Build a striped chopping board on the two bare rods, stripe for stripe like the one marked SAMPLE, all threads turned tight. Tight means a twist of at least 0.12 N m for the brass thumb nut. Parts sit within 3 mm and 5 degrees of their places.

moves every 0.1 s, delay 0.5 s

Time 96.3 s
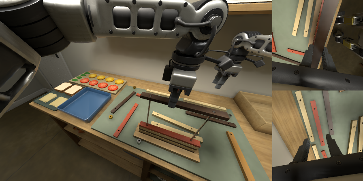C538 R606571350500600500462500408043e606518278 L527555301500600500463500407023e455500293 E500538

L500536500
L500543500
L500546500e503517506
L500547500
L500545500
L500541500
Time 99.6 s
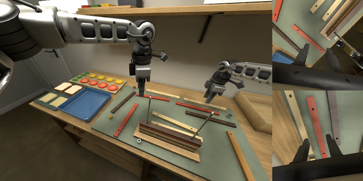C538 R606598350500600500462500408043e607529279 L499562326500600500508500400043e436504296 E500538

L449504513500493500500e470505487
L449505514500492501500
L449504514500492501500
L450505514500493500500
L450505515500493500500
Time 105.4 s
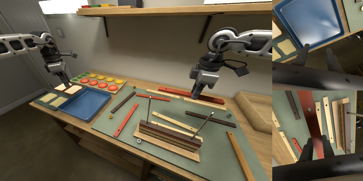C538 R556562320500600500463500407023e609511272 L402571352500600500549500413043e392516281 E500538

R457489474
R460494476
R469497481
R480498487
R490499494
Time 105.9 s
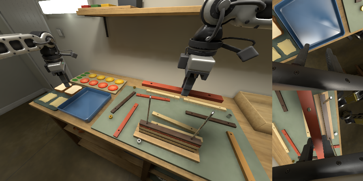C538 R537549308501600500463500407023e602501275 L402571352500600500549500413043e392516281 E500538

hold
hold
hold
hold
R506500500
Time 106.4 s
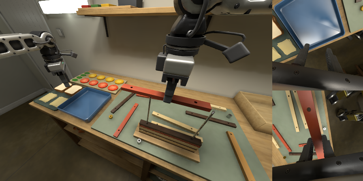C538 R520546297500600500463500407023e590494280 L402571352500600500549500413043e392516281 E500538

R514500500
R524501500e520505488
R531502500e526508484
R531501499e525510484
R526501499e520509486
R516503500
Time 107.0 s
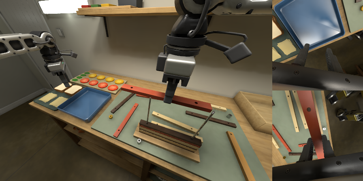C538 R523546297500600500463500407023e592495279 L402571352500600500549500413043e392516281 E500538

R507504500
R502503500
hold
hold
hold
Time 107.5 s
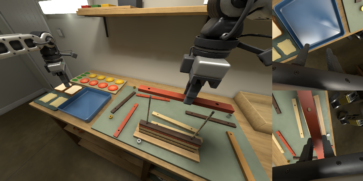C538 R536547297500600500463500407023e603499272 L402571352500600500549500413043e392516281 E500538

R500504500
R500508500
R500509500
R500508500
R500506500
R500505501
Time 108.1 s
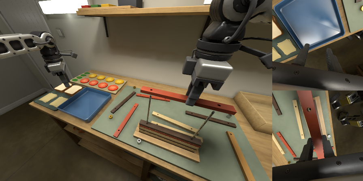C538 R537549297500600500463500407023e604500271 L402571352500600500549500413043e392516281 E500538

R499505502
R498505502
R499503500
R501502498
R502502498
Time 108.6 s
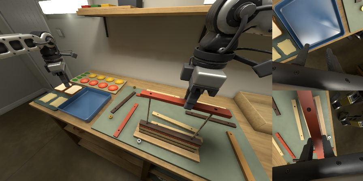C538 R537553297500600500463500407023e605502272 L402571352500600500549500413043e392516281 E500538

R502502497
R501502498
R499501501
R499501502
hold
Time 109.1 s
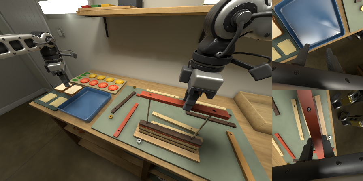C538 R537554297500600500463500407023e605502272 L402571352500600500549500413043e392516281 E500538

R500500500
hold
R500501500
R500508500
R500519500
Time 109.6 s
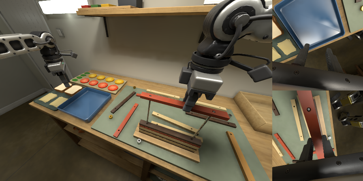C538 R537555297500600500463500407023e605503272 L402571352500600500549500413043e392516281 E500538

R500533500
R500544500e502515507
R500550500e502517508
R500552500e500519510
R500550500e498520511
R500544500e497518510
R500532500
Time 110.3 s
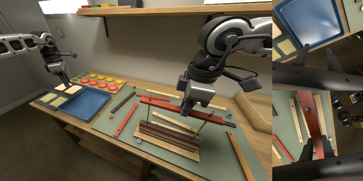C538 R537563297500600500463500407023e605506274 L402571352500600500549500413043e392516281 E500538

R500519500501499501517
R500509500
R500503499500500500500
R500500500
hold
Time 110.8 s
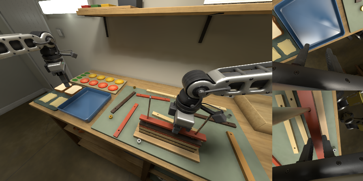C538 R537591297500600500463500407023e604516280 L402571352500600500549500413043e392516281 E500538

hold
R500491500
R501483501
R504480509500501500500
R509481519500502500500
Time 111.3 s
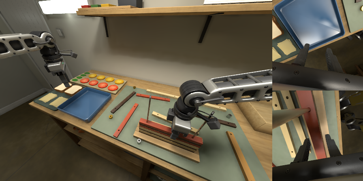C538 R537596297500600500463500407040e604519281 L402571352500600500549500413043e392516281 E500538

R517486530500504500500
R525493539500504500500
R532498540500505500500e507502493
R537502536500505500503
R542504529500504500500
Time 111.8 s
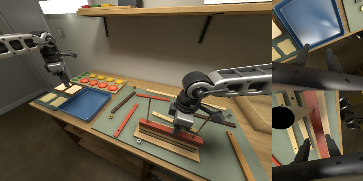C538 R539588301500600500462500407040e606516278 L402571352500600500549500413043e392516281 E500538

R547507522500503499500
R550508515501503499500
R551508510501503500500
R551508506500503500500
R551508504e511505482
